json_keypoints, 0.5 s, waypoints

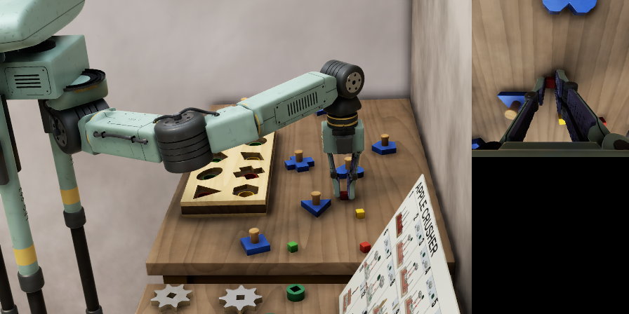R 787 7 27, 0 0 -100, 99 10 0, 16. Base. Camera 830 -1421 751, -17 90 -41, 99 15 -8
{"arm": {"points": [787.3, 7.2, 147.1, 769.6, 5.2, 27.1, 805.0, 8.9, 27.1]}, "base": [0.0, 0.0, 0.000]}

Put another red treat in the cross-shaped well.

{"arm": {"points": [759.8, 14.1, 200.1, 743.8, 12.4, 80.1, 775.9, 15.5, 80.2]}, "base": [-0.2, -0.1, 0.000]}
